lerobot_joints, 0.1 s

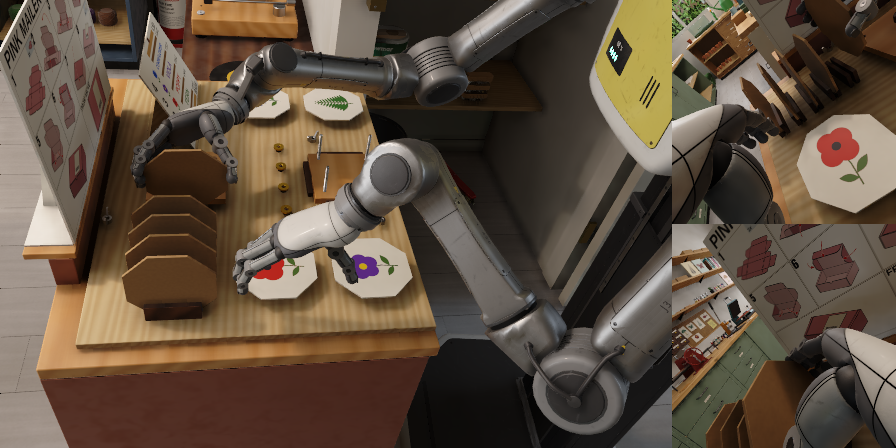R joints 30 15 -18 82 76 -42 29, 724 -7 145, -9 95 -29, 100 10 1, 104, tips 8 -16 129, 26 120 131, 6 118 132, -11 120 128. L joints 15 14 -35 118 -7 -95 46, 549 135 92, 0 0 -100, -99 -11 0, 104, tips 7 26 126, 25 -127 126, 7 -128 125, -11 -129 122. Torso joints 821. Base. Camera 581 695 735, -10 -72 -69, -99 2 11
{"right_j1.pos": 30.4, "right_j2.pos": 15.5, "right_j3.pos": -18.5, "right_j4.pos": 81.8, "right_j5.pos": 75.7, "right_j6.pos": -42.1, "right_j7.pos": 28.9, "right_grip.pos": 100, "right_thumb_x.pos": 8.1, "right_thumb_y.pos": -16.3, "right_thumb_z.pos": 129.0, "right_index_x.pos": 25.8, "right_index_y.pos": 119.8, "right_index_z.pos": 131.1, "right_middle_x.pos": 6.3, "right_middle_y.pos": 118.1, "right_middle_z.pos": 132.5, "right_ring_x.pos": -11.4, "right_ring_y.pos": 119.7, "right_ring_z.pos": 128.0, "left_j1.pos": 14.6, "left_j2.pos": 14.3, "left_j3.pos": -35.3, "left_j4.pos": 118.3, "left_j5.pos": -7.0, "left_j6.pos": -95.3, "left_j7.pos": 46.1, "left_grip.pos": 100, "left_thumb_x.pos": 6.9, "left_thumb_y.pos": 25.7, "left_thumb_z.pos": 125.9, "left_index_x.pos": 24.9, "left_index_y.pos": -127.2, "left_index_z.pos": 125.7, "left_middle_x.pos": 6.5, "left_middle_y.pos": -128.0, "left_middle_z.pos": 125.5, "left_ring_x.pos": -11.4, "left_ring_y.pos": -128.6, "left_ring_z.pos": 121.5, "t1.pos": 821.2, "forward.pos": 0.0, "left.pos": 0.0, "turn_left.pos": 0.0}

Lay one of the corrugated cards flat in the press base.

{"right_j1.pos": 25.8, "right_j2.pos": 20.8, "right_j3.pos": -23.6, "right_j4.pos": 96.4, "right_j5.pos": 57.7, "right_j6.pos": -47.3, "right_j7.pos": 43.1, "right_grip.pos": 100, "right_thumb_x.pos": 6.9, "right_thumb_y.pos": -12.4, "right_thumb_z.pos": 129.9, "right_index_x.pos": 23.8, "right_index_y.pos": 113.8, "right_index_z.pos": 133.1, "right_middle_x.pos": 6.4, "right_middle_y.pos": 115.6, "right_middle_z.pos": 133.0, "right_ring_x.pos": -10.7, "right_ring_y.pos": 117.3, "right_ring_z.pos": 129.1, "left_j1.pos": 14.6, "left_j2.pos": 14.3, "left_j3.pos": -35.3, "left_j4.pos": 118.3, "left_j5.pos": -7.0, "left_j6.pos": -95.3, "left_j7.pos": 46.1, "left_grip.pos": 100, "left_thumb_x.pos": 7.0, "left_thumb_y.pos": 25.4, "left_thumb_z.pos": 126.6, "left_index_x.pos": 24.8, "left_index_y.pos": -127.4, "left_index_z.pos": 125.6, "left_middle_x.pos": 6.5, "left_middle_y.pos": -128.7, "left_middle_z.pos": 125.3, "left_ring_x.pos": -11.5, "left_ring_y.pos": -128.6, "left_ring_z.pos": 121.9, "t1.pos": 821.2, "forward.pos": 0.0, "left.pos": 0.0, "turn_left.pos": 0.0}
